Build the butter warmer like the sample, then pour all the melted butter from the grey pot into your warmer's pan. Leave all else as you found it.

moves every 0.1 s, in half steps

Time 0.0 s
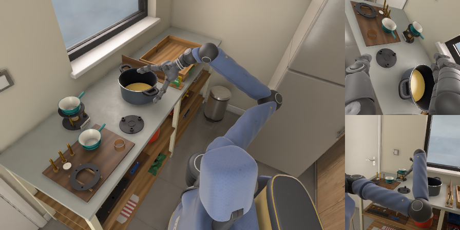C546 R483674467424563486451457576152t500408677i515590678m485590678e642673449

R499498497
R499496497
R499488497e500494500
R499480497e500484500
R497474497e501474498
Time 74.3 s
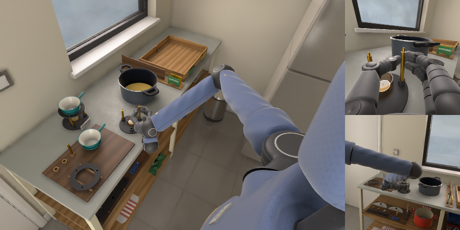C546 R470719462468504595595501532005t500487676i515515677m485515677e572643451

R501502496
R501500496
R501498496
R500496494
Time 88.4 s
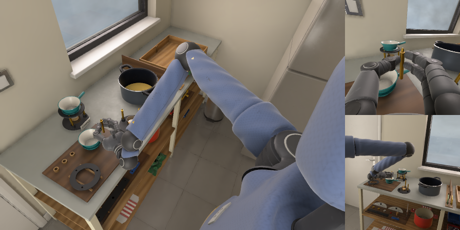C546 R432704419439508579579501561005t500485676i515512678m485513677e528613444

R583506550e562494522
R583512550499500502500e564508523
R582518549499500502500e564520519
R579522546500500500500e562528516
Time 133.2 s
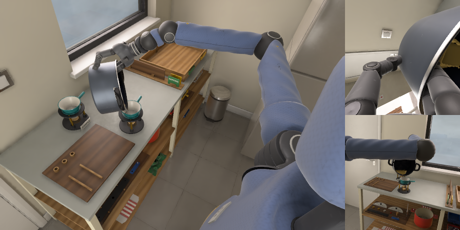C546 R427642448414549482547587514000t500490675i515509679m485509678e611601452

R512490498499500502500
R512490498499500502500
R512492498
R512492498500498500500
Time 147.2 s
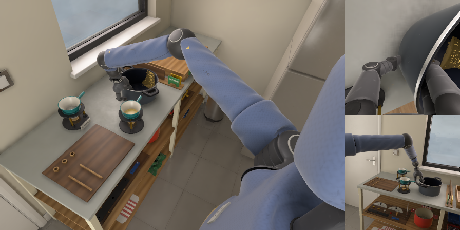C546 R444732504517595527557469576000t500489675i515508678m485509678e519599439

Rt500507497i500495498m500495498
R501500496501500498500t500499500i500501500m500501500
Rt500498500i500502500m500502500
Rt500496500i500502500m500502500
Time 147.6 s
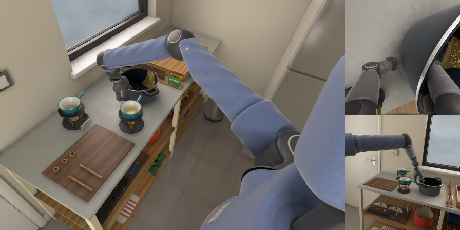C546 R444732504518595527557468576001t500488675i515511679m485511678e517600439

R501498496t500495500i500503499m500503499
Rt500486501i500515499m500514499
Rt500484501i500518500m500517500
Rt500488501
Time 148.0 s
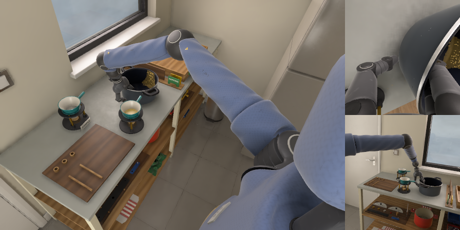C546 R444732504518595527557468576025t500475676i515523678m485522677e517600439

hold
Ri500502500
hold
hold
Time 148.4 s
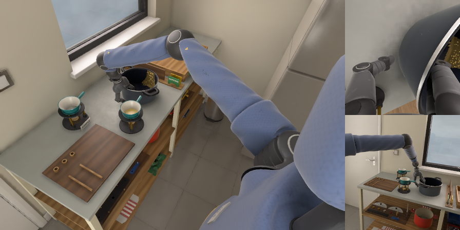C546 R444732504518595527557468576037t500470676i515529678m485529678e517600439

hold
R500468496
R500440496499500502500
R500424496
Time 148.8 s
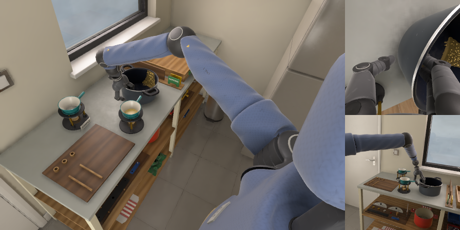C546 R444726504518595527557468576037t500470676i515529678m485529678e519596439

R501420496
R500410496
R500404496
R495400490
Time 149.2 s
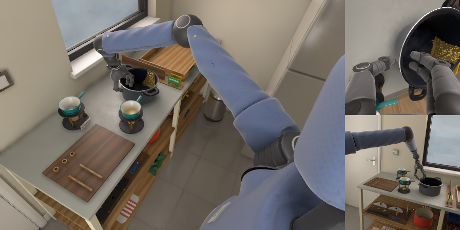C546 R444708504517595527557468576037t500470676i515529678m485529678e523584439

R493402486
R491418484
R493440486
R495468491
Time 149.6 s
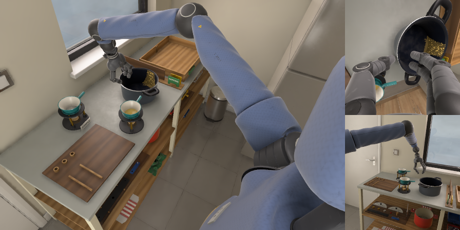C546 R442690501517595527557469576037t500470676i515529678m485529678e524575438

R500488496
hold
hold
hold
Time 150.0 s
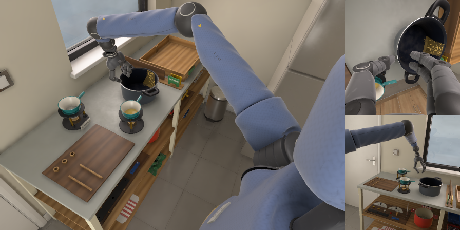C546 R442690501517595526557469576037t500470676i515529678m485529678e524574437

hold
hold
hold
hold
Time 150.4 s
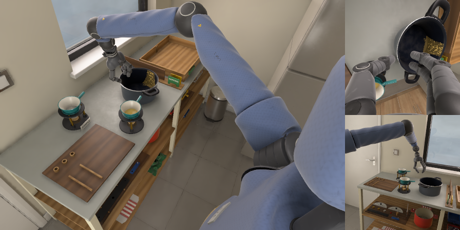C546 R442689501517595526557468576037t500470676i515529678m485529678e524574437

hold
hold
hold
hold
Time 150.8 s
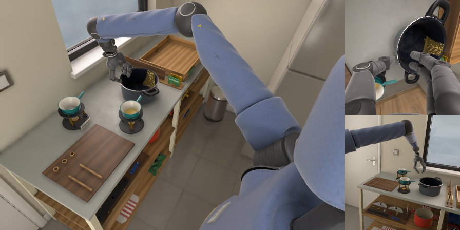C546 R442689501517595526557469576037t500470676i515529678m485529678e524574437

hold
hold
hold
hold
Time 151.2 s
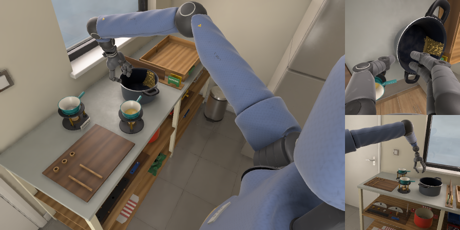C546 R442689501517595526557469576037t500470676i515529678m485529678e524574437

done
